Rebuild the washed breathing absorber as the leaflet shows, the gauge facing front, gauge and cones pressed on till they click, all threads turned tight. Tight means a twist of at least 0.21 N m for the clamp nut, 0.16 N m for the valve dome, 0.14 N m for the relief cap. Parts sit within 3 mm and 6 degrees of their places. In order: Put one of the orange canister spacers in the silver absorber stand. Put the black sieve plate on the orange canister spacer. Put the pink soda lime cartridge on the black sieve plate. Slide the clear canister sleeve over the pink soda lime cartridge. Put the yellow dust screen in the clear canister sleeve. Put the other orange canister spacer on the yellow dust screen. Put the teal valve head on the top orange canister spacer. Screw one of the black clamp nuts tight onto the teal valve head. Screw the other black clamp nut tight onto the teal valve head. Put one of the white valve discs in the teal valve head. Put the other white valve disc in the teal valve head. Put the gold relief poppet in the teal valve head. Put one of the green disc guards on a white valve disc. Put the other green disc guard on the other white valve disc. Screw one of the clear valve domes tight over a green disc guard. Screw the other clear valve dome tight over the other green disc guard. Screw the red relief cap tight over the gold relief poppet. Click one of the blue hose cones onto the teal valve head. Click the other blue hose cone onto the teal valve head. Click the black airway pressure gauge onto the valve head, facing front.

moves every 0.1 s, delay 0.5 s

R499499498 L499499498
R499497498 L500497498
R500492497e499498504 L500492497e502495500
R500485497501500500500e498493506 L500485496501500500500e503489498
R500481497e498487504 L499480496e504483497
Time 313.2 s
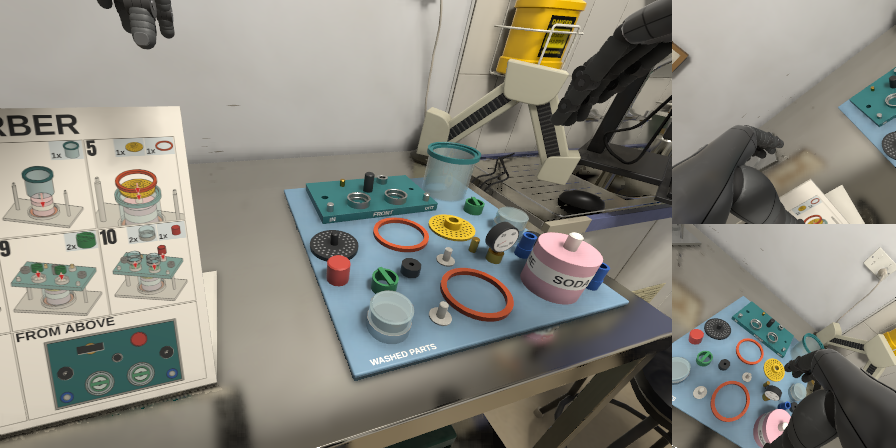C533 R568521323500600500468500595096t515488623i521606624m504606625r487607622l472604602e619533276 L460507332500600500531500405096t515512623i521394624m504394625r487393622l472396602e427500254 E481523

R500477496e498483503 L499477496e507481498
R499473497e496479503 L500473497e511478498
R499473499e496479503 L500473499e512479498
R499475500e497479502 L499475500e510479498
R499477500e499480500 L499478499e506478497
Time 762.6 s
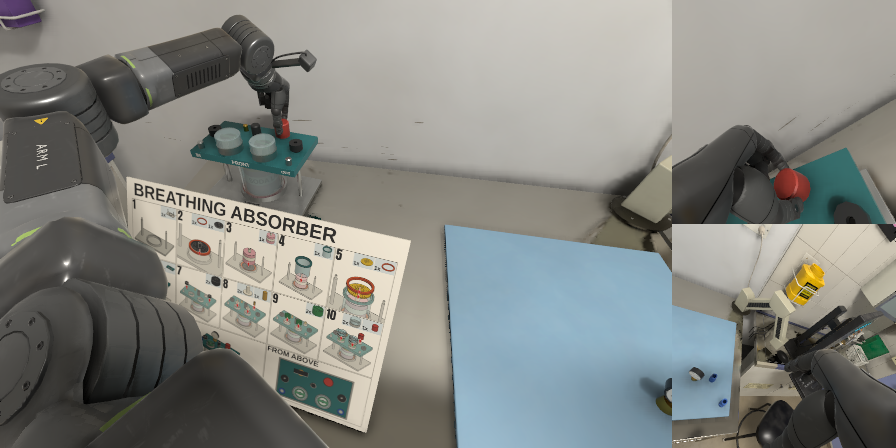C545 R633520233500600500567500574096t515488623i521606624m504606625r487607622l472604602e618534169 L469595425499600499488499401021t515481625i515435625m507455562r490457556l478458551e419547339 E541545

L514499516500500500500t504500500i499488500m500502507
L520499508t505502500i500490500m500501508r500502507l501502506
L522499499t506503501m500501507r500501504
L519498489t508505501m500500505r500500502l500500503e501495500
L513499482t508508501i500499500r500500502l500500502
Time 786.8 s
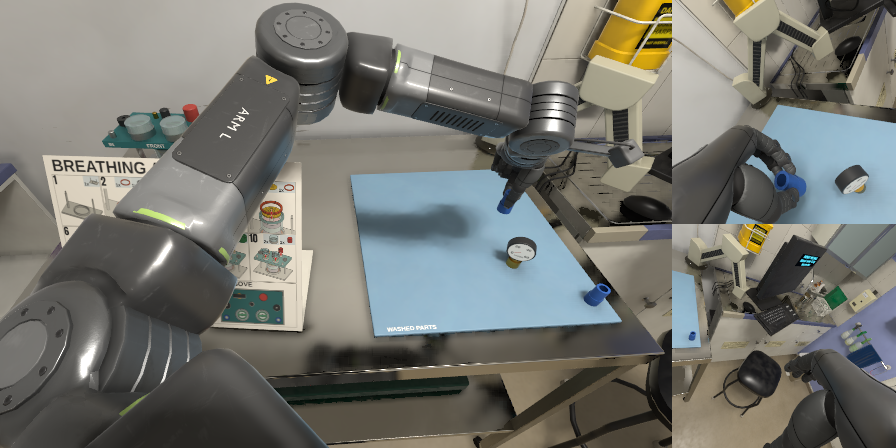C545 R633520233500600500567500574096t515488623i521606624m504606625r487607622l472604602e617534169 L579599361501600500448501415014t515469624i524441625m506438625r490457556l478458551e487535343 E541545

L448498517500491500500e457502499
L448498516500492500500m500505498
L449498516500492500500
L447498517500491501500
L448498516500492501500
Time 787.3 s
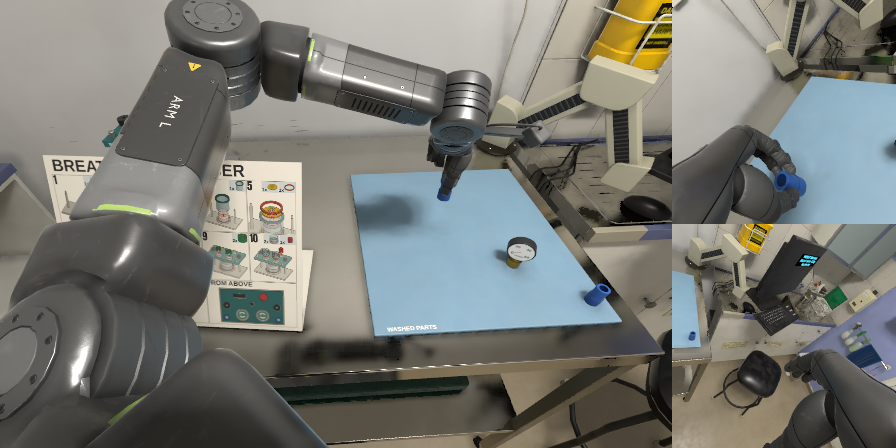C545 R633520233500600500567500574096t515488623i521606624m504606625r487607622l472604602e617534169 L552598370501600500461501408014t515469624i524441625m506438625r490457556l478458551e464533348 E541545

L449498516500492500500e462510489
L450499516500492500500e462511487
L449498516500492500500e465513486
L449498516500491500500e465514484
L449498516500491500500
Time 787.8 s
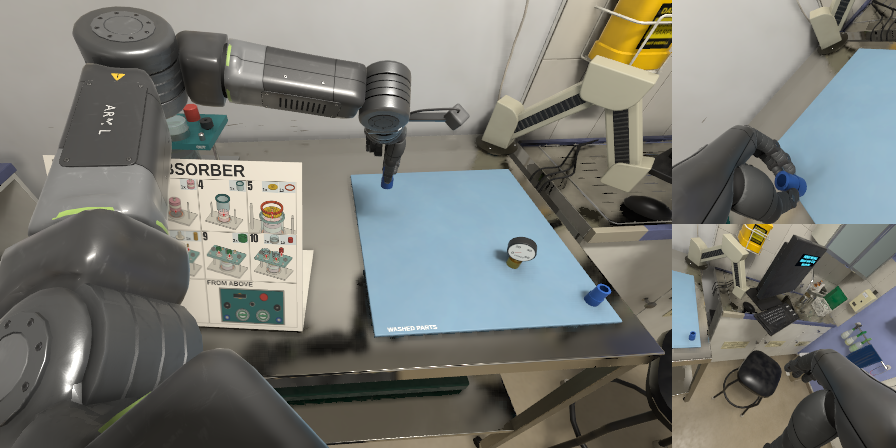C545 R633520233500600500567500574096t515488623i521606624m504606625r487607622l472604602e618534169 L525598380501600500477501403015t515469625i523440625m506438626r490457556l478458551e440537346 E541545

L448498516500491501500
L449498516500492501500
L450499517500492500500
L453501516500492500500
L458503513500493501500
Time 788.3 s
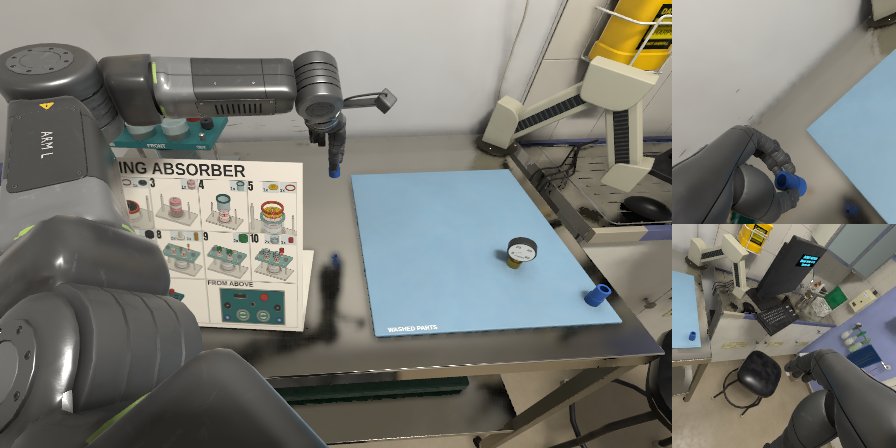C545 R633520233500600500567500574096t515488623i521606624m504606625r487607622l472604602e618534169 L498597389501600501492501400015t515469625i523440625m506438626r490457556l478458551e420543339 E541545

L471509509500496501500
L486514505
L497511501
L501504500
hold
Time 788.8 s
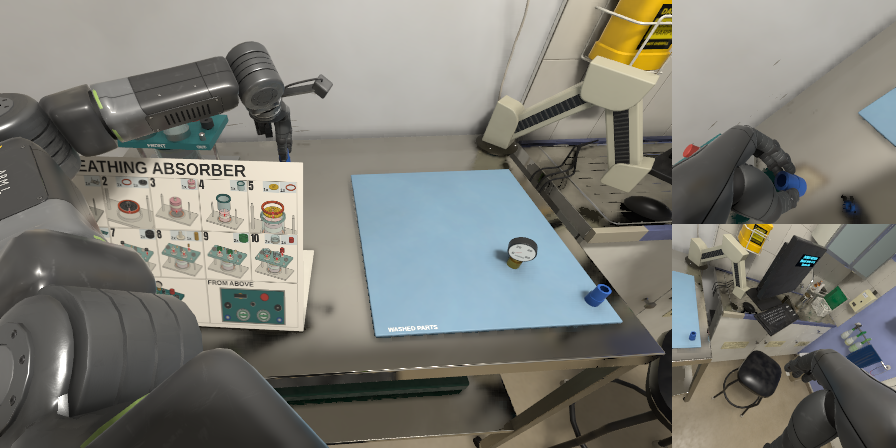C545 R633519233500600500567500574096t515488623i521606624m504606625r487607622l472604602e618534169 L471597399501600500507500400015t515469625i523440625m506438626r490457556l478458551e406553330 E541545

hold
hold
hold
hold
L503499499
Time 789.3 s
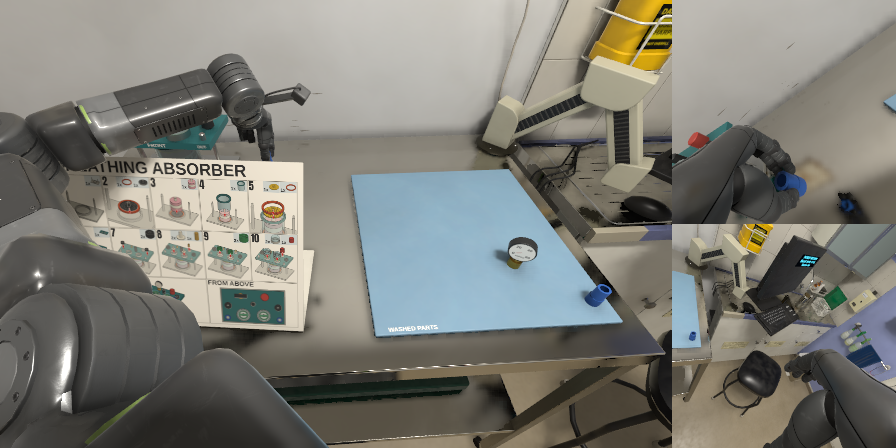C545 R633519233500600500567500574096t515488623i521606624m504606625r487607622l472604602e618534169 L463602401501600500511500401015t515469625i523440625m506438626r490457556l478458551e403556327 E541545

hold
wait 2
B497503500
B488511499
B477522498
B468531498
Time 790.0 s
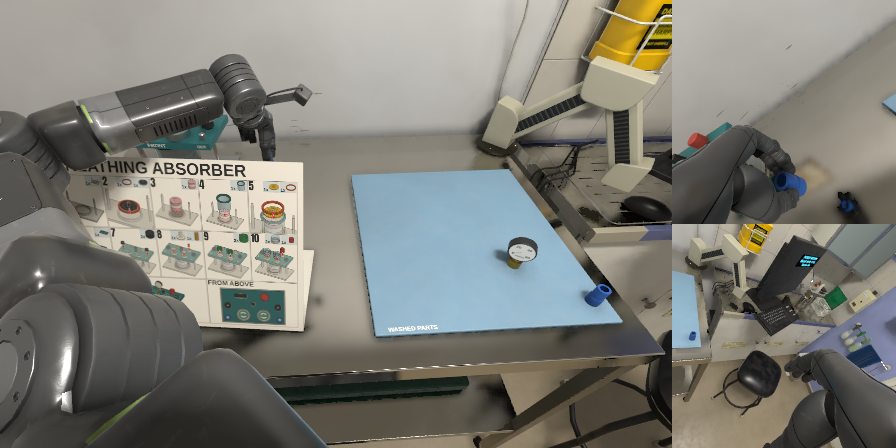C545 R633519233500600500567500574096t515488623i521606624m504606625r487607622l472604602e618534169 L463602401500600500511500401015t515469625i523440625m506438626r490457556l478458551e403556328 E541545

B466533498
B469530498
B479521498
L509499501 B491508499
hold
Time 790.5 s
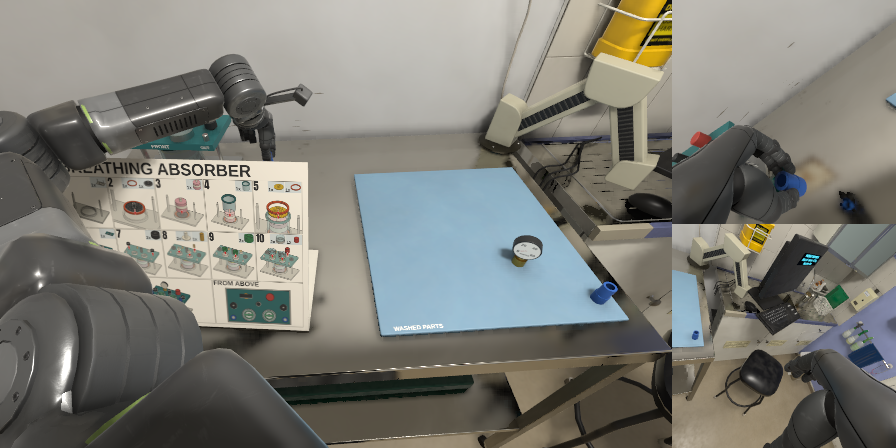C545 R632521233499600500567501574096t515488623i521606624m504606625r487607622l472604602e615534168 L462602401499600500511500401015t515469625i523440625m506438626r490457556l478458551e399556327 E541545

hold
hold
hold
hold
hold
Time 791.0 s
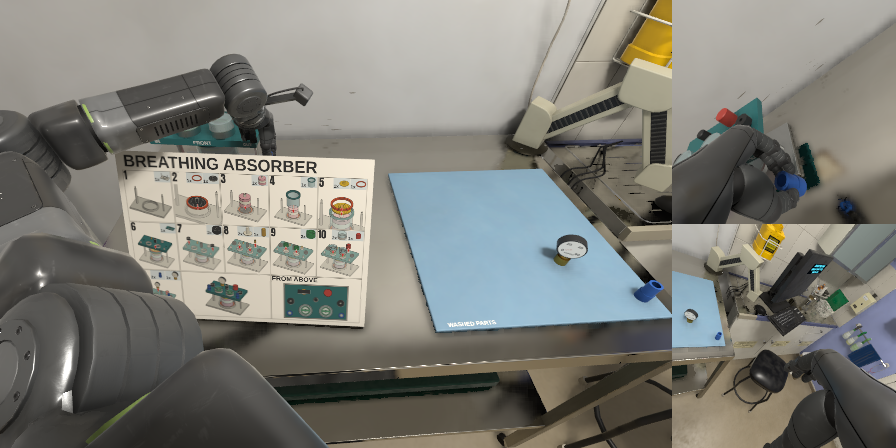C545 R634518233501600500567499574096t515488623i521606624m504606625r487607622l472604602e623534169 L466602401502600500511500401015t515469625i523440625m506438626r490457556l478458551e408556328 E541545

hold
hold
hold
hold
L498490500
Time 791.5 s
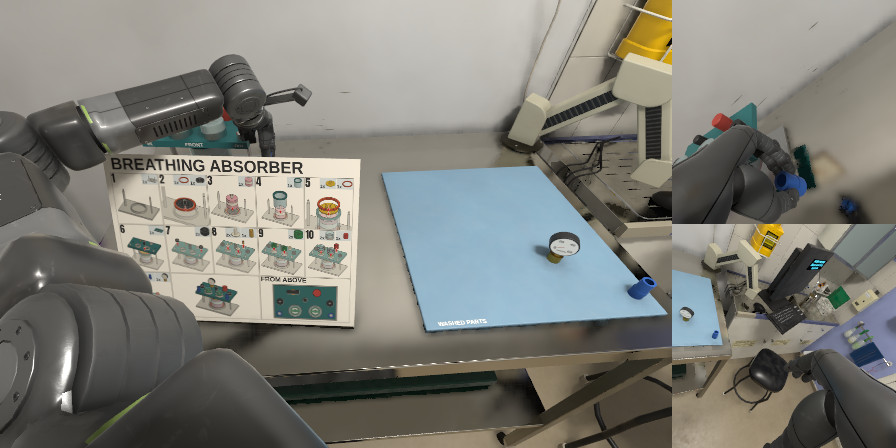C545 R633519233500600500567500574096t515488623i521606624m504606625r487607622l472604602e618534169 L463602401500600500511500401015t515469625i523440625m506438626r490457556l478458551e403556328 E541545

L492481502500499500500
L479478507500497500500
L466480511500494500500
L457482514500492500500t499491497
L453483515500492500500
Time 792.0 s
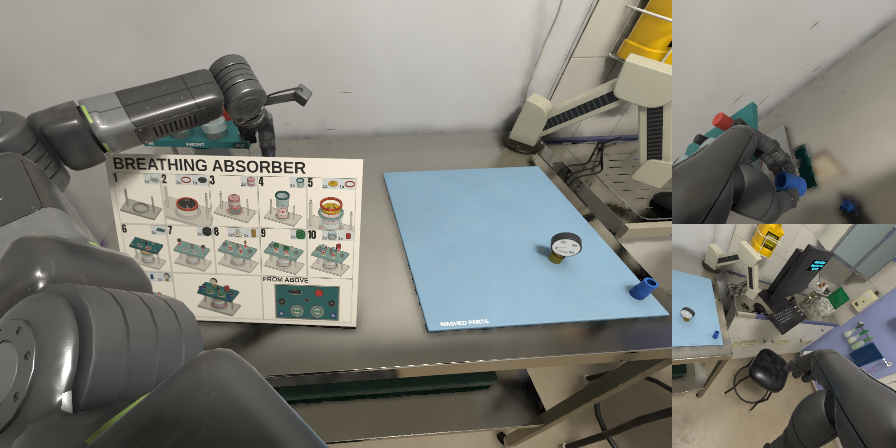C545 R633520233500600500567500574096t515488623i521606624m504606625r487607622l472604602e618534169 L463602401500600500511500401015t515469625i523440625m506438626r490457556l478458551e403556328 E541545

L452484516500492500500
L453485516500492500500
L454485515500492501500
L454484515500492501500t501489497i500504499m500507497
L454484516500492501500t501488497i500505499
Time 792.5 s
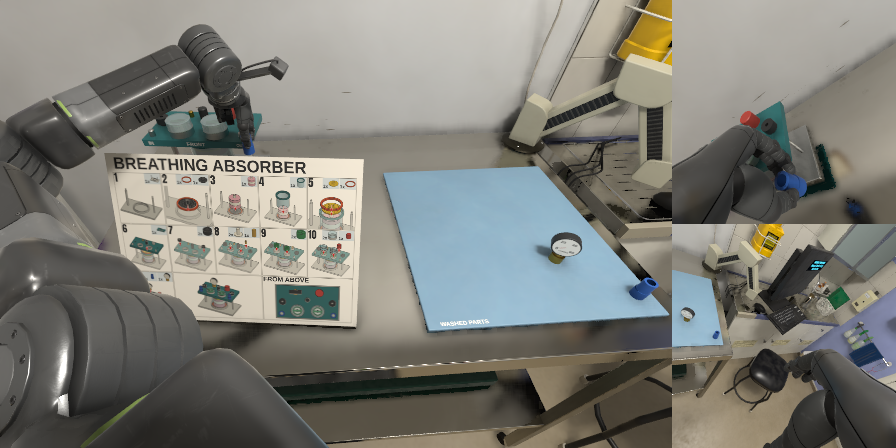C545 R633519233500600500567500574096t515488623i521606624m504606625r487607622l472604602e618534169 L450592406501600500519500402015t515469625i523440625m506438626r490457556l478458551e400558325 E541545

L454484516500492501500t501487497m500508497
L454484516501492501500
L454485515501492500500
L457491514500493501500i499505498
L463498513500494501500
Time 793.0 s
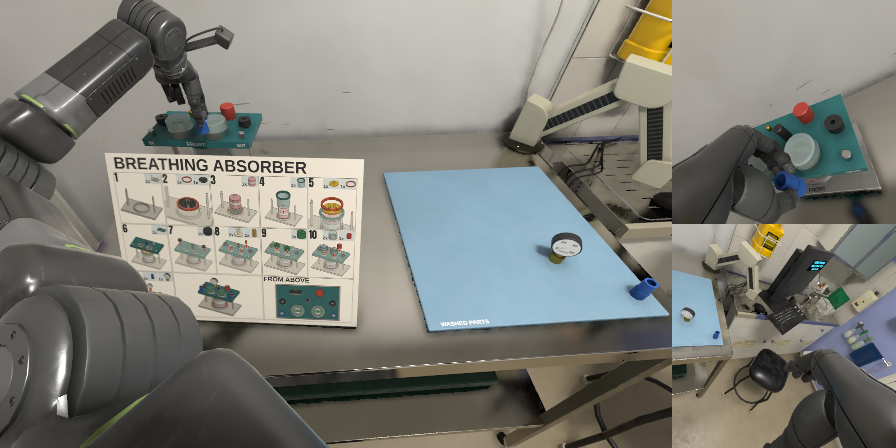C545 R633519233500600500567500574096t515488623i521606624m504606625r487607622l472604602e618534169 L424584415501600500533500406014t514469624i523441625m506438626r490457556l478458551e399558323 E541545

L474512509501496501500
L483524506501498501500
L492526503t502489497i499503499m500507497
L498520501t502491497i499502499
L501509499m500506497
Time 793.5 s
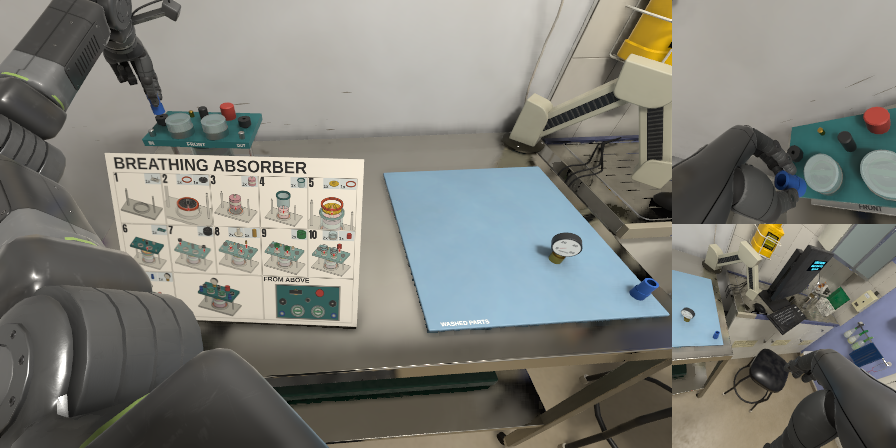C545 R633519233500600500567500574096t515488623i521606624m504606625r487607622l472604602e618534169 L399578424501600500546499411014t514469625i524441625m506438626r490457556l478458551e403554328 E541545

L502502499
hold
hold
L501499499
L500500499
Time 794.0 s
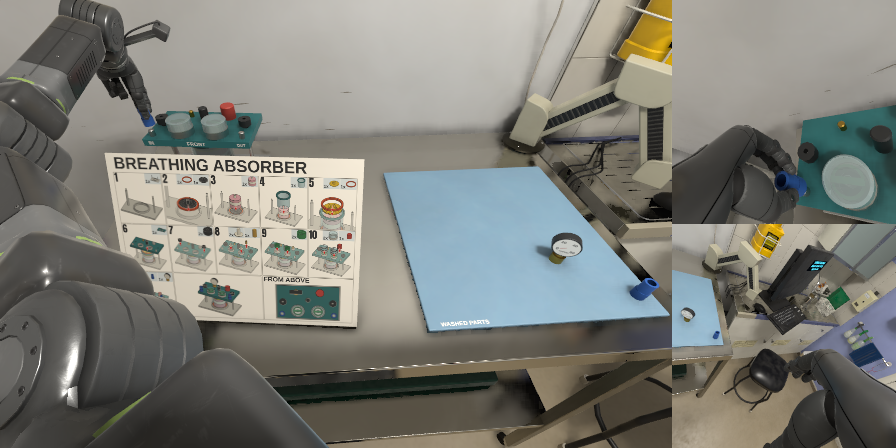C545 R633519233500600500567500574096t515488623i521606624m504606625r487607622l472604602e618534169 L391588427500600500549500413014t515469625i524441625m507438625r490457556l478458551e404554328 E541545

L499502498501500501500
L500503498
L501504498501500501500
L501503499
L501504499
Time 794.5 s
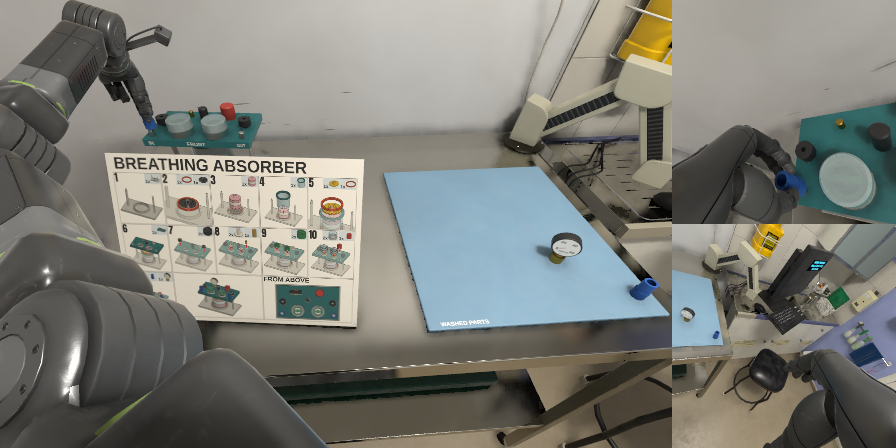C545 R633519233500600500567500574096t515488623i521606624m504606625r487607622l472604602e618534169 L391589427500600500549500413014t515469624i524441625m507438625r490457556l478458551e404555328 E541545

L501504499
L501503499
L501503500
L502503500
L502503499
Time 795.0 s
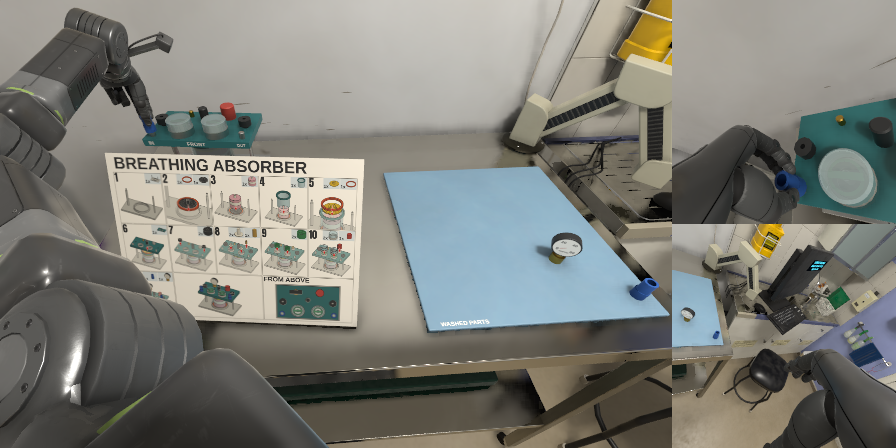C545 R633519233500600500567500574096t515488623i521606624m504606625r487607622l472604602e618534169 L390591426499600502549502413014t515469624i524441625m507438625r490457556l478458551e402556326 E541545

L501503499
L501498500
Lt501490498i499504499m499506498
L501499500
hold
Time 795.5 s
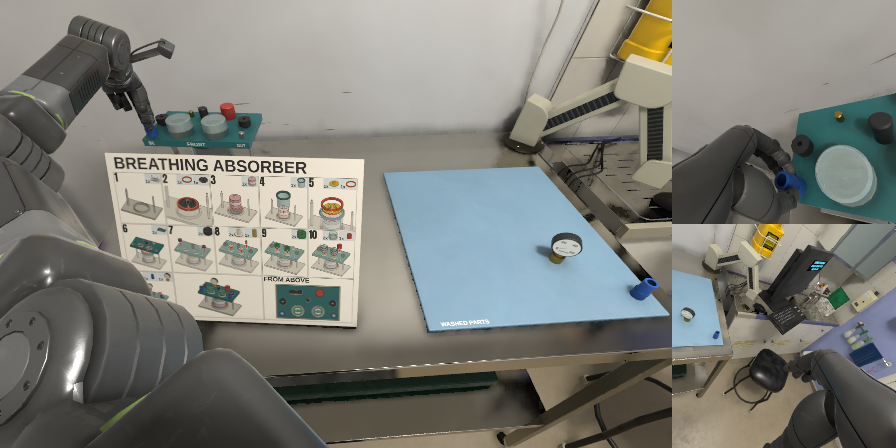C545 R633519233500600500567500574096t515488623i521606624m504606625r487607622l472604602e618534169 L390594426499600502549502413014t515469624i524441625m507438625r490457556l478458551e402556326 E541545

hold
hold
Lt500488496i499505498m500507497
Lt501480493i499509497m500511496r500500501l500500501
Lt502473489i498513495m500514494
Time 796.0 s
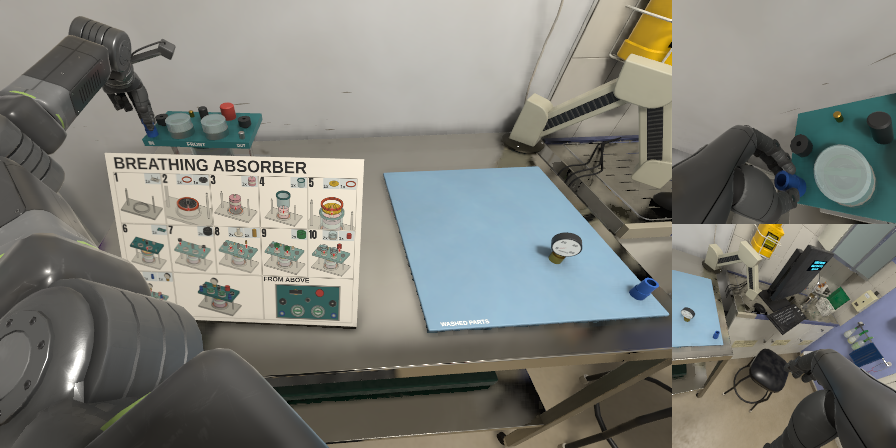C545 R633519233500600500567500574096t515488623i521606624m504606625r487607622l472604602e618534169 L390594426499600502549502413014t515469624i523441625m506438625r490457556l478458551e402556326 E541545

L501501499
L501503499m499515494r500499499l501500499
L500505500t503472489m499516493
L500507500t503469486i497514494m499518491
L500509500t504466484i497516493m499519490
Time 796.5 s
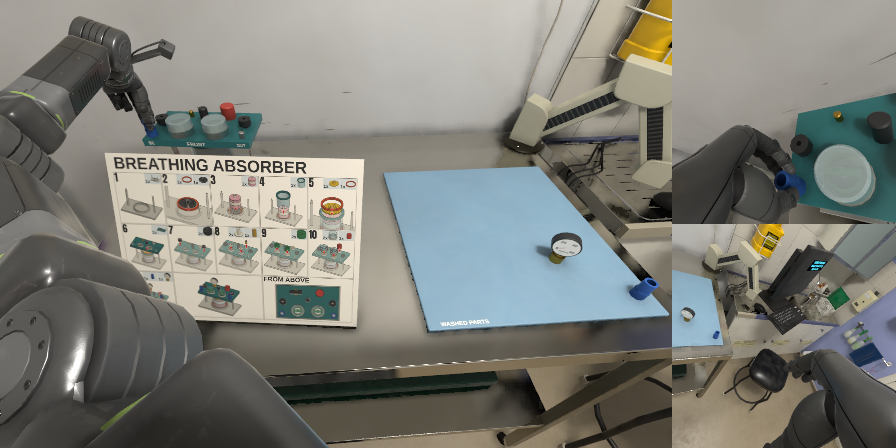C545 R633519233500600500567500574096t515488623i521606624m504606625r487607622l472604602e618534169 L390594426499600502549502413013t515468624i524441625m506438625r490457556l478458551e402556326 E541545

L500510500t504464482m498520490
L499512500
L499513500t505464482m496520491
L499515500
L499517500
